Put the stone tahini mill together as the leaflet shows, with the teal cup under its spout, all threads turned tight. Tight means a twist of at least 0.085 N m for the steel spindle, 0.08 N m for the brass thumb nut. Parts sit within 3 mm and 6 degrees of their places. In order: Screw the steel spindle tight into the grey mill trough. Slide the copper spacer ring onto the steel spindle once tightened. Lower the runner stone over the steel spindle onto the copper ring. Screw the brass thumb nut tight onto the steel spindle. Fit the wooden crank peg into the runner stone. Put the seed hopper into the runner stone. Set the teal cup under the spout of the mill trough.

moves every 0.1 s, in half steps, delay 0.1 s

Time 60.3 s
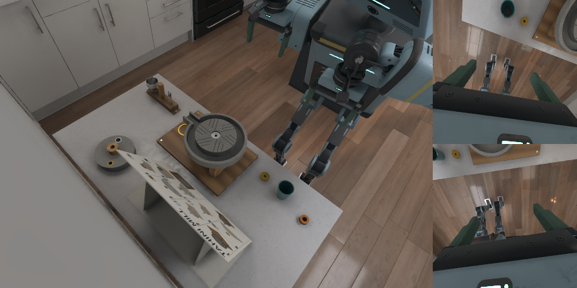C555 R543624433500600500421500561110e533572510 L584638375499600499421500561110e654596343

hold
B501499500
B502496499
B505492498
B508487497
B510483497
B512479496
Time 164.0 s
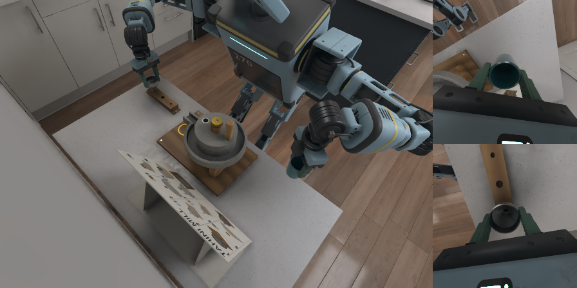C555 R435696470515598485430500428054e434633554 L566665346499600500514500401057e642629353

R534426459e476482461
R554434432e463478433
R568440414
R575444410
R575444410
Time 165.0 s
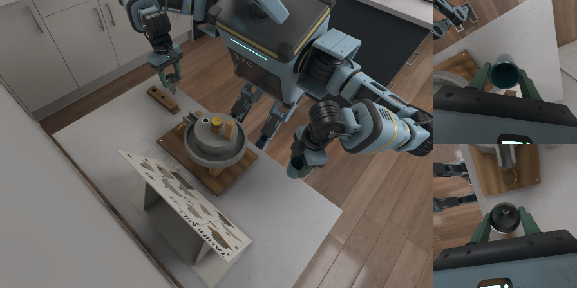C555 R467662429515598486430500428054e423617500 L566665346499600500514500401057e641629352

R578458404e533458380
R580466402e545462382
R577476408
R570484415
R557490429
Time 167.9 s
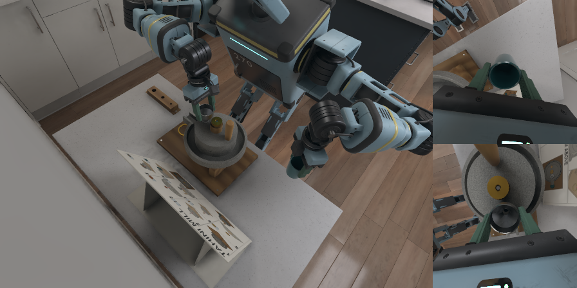C555 R496664394515598485430500428054e438613461 L566665346499600500514500401057e642628353

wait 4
R500502500500500500516
hold
hold
hold
R500486500 L494498511
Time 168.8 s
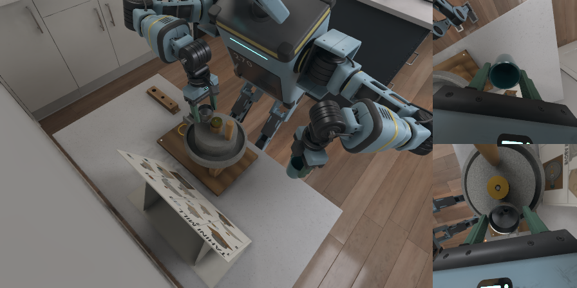C555 R496664394515598485430500428070e438614461 L566665346499600500514500401057e642628353

R500466500 L480494531500498498500
R489450514 L464488555500496498500
R473446540 L450484578500494500500
R452458565 L438482597500494500500
R438484587e452498591 L433480604500494500500e403472461
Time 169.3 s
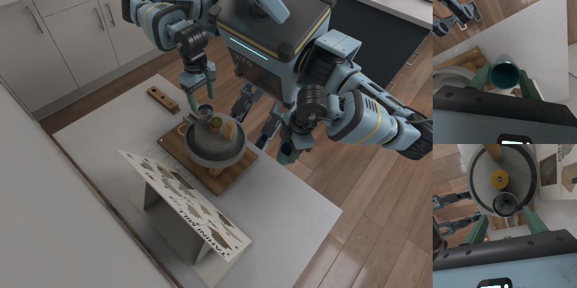C555 R490653402515598485430500428070e434609470 L556662362499600500518500402057e629626346

R430502599e448508609 L432480608500494500500e389464464
R429508603e453516616 L432478608500492500500e375460474
R429508601e463520619 L430480608502492500500e363460484
R429508601e472524623 L429482605502494500500e356456499
R429508601e484526627 L425484603500496500500e352456513
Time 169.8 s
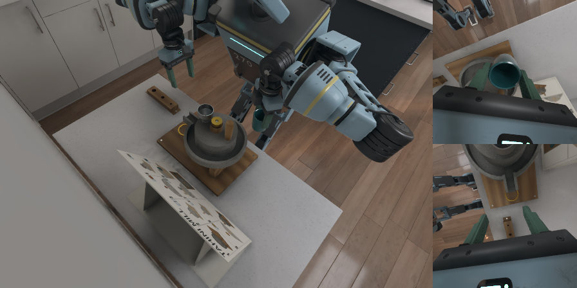C555 R473654426515598485430500428070e424612495 L540657388499600500523500403057e602618340

R429506601e496528629 L418486597e353458527
R430506599e506528629 L409492590502504500500e359470542
R430508599e518530627 L401498580502510500500e369480550
R430508599e529530623 L394504571500516500500e379492556
R430506599e538530618 L388510562500520502500e390502560
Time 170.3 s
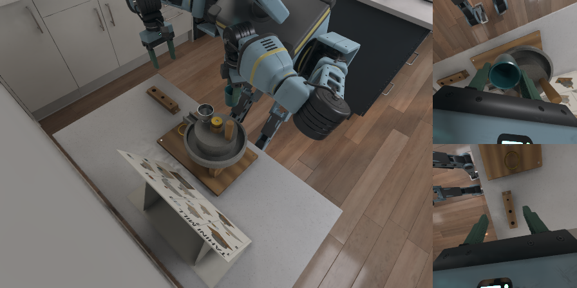C555 R454656454515598485430500428070e424620530 L516655413500600500519500402057e563608349

R433506594 L384516549502526502500e404512560
R438506585 L378520537502530502500e414516562
R452504567 L383522530500530502500
R467502547 L392522526500528502500
R481502527 L411518519502522502500
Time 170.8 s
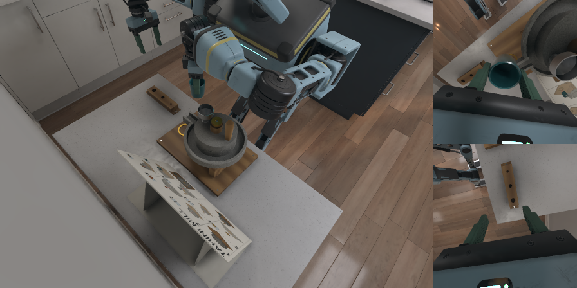C555 R438657477515598485430500428070e437628558 L482660426500600500492500400057e534612369

R492502511 L437512511502516502500
L465506504500510502500
hold
hold
hold
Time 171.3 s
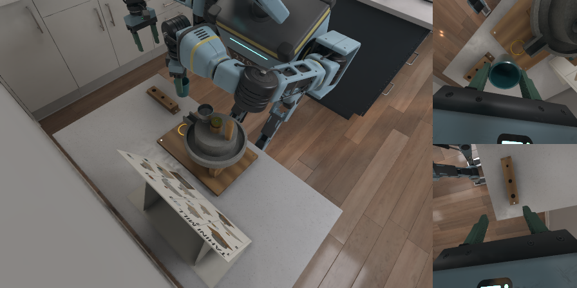C555 R437657479515598486430500428070e437628559 L473662428499600500485500401057e529615375

L498500498
Le504490499
Le507462505
L500498500e512440510
Le516432515
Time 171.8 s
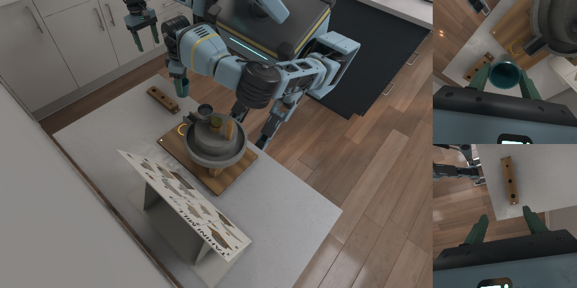C555 R437657479515598486430500428070e437628559 L473662428499600500484500401057e530607376

Le515436519
Le514438525
Le513438531
Le514440535
Le513444539
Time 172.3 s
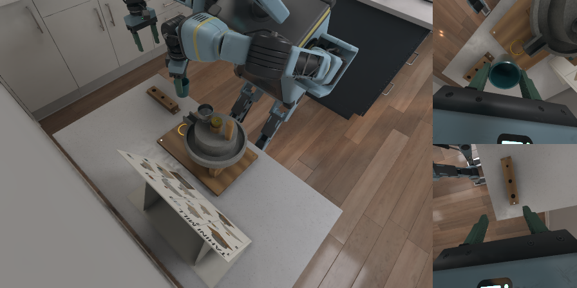C555 R437657479515598486430500428070e437628559 L473662428499600500485500401057e534591383

Le513450541
Le509464532
hold
hold
hold
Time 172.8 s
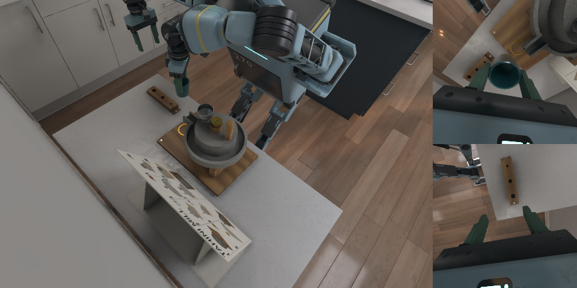C555 R437657479515598486430500428070e437628559 L473662428499600500484500401057e536583389

hold
L499516496500504500500e494516487
L497538491500508500500e486538473
L495564485500512500500e479566458
L493580481500516500500e476586453
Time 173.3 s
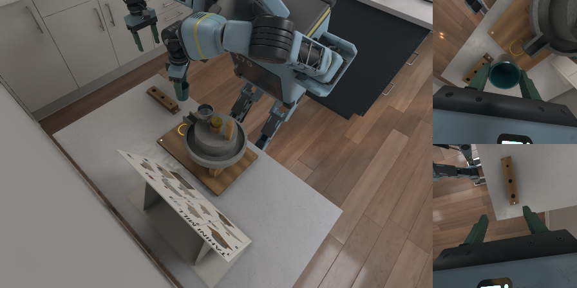C555 R437657479515598486430500428070e437628559 L473670426500600500479500402057e533591384

L494592477500520500500
L494598477500522502500
L493588481500518502500e484554489
L495574483500516500500e487542496
L496552487500512500500e493532495
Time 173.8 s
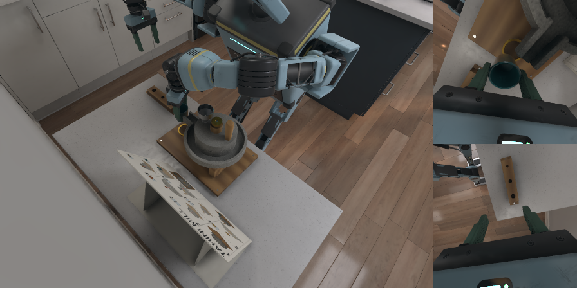C555 R437657479515598486430500428070e437628559 L471693420499600500462500407057e528609378

L497536491500508500500e497522495
L499516496e498508500
hold
hold
hold
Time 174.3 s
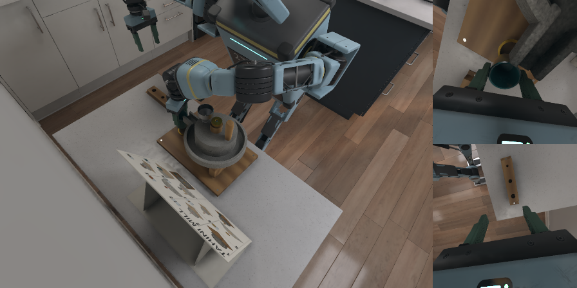C555 R437657479515598486430500428070e437628559 L470698419499600500459500409057e527612378

L508504489
L516508480
L520512477
L517514483
L510514490
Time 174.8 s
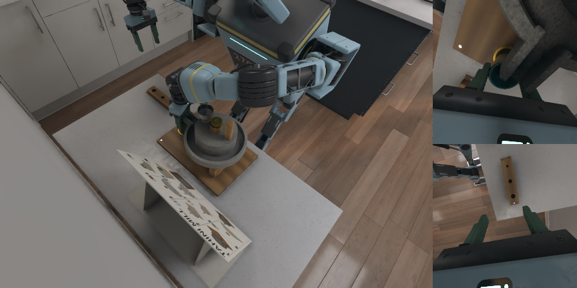C555 R437657479515598486430500428070e437628559 L474700415499600500459500409057e529612375

L505514495
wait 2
L500500500
hold
L500500500500500500518
hold
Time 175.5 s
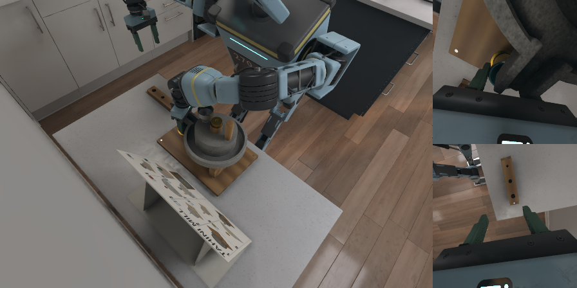C555 R437657479515598486430500428070e437628559 L475703414499600500459500409057e530613373

hold
hold
L500496500
L500476500e504480503
L500450500e513466498
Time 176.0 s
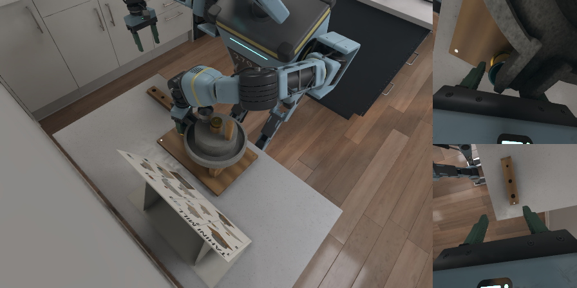C555 R437657479515598486430500428070e437628559 L475702414500600500459500409075e531612373

L500420500e519454497
L503400505500496500500e522446500
L508384512500490500500e528436503
L523384522500482500500e531432507
L543400544500470500500e531436509
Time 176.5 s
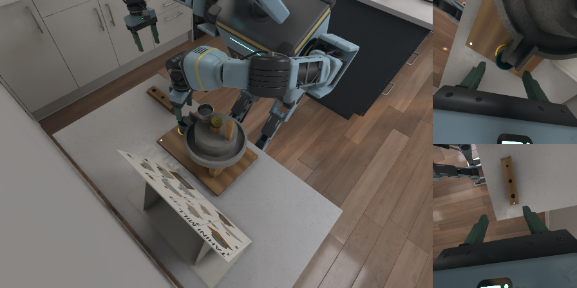C555 R437657479515598486430500428070e437628559 L476677416499600500464499407075e537596374

L560418563500460498500e527450509
L564432566500460498500e523458510
L557444559500464498500e515474507
L543460544500474500500e509484506
L527476529500484500500
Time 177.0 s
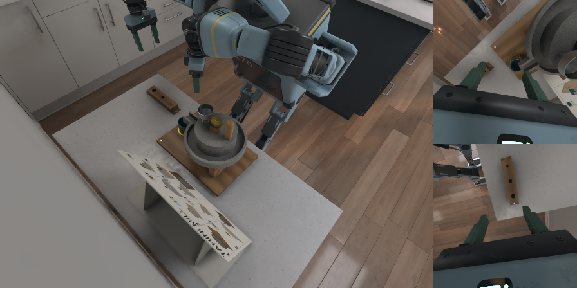C555 R437657479515598486430500428070e437628559 L491657431499600500496500400075e543586376

L514488515500492498500
hold
hold
hold
hold
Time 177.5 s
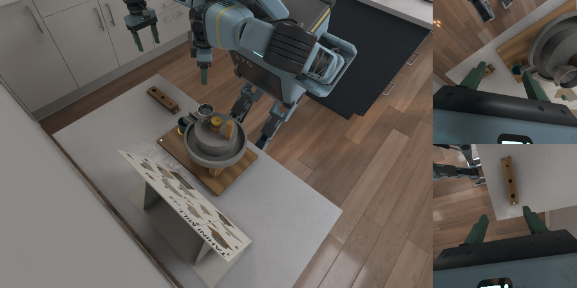C555 R437657479515598486430500428070e437628559 L494655434500600500501500400075e543585376

hold
hold
hold
hold
hold
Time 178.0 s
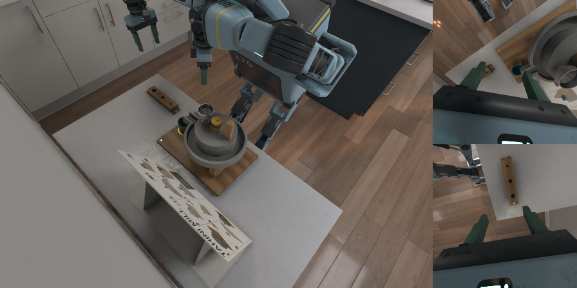C555 R437657479515598486430500428070e437628559 L494655434500600500501500400075e543585376

hold
hold
hold
hold
hold
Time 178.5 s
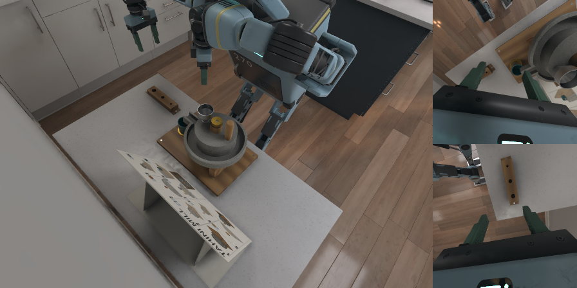C555 R437657479515598486430500428070e437628559 L494655434500600500501500400075e543585376

done
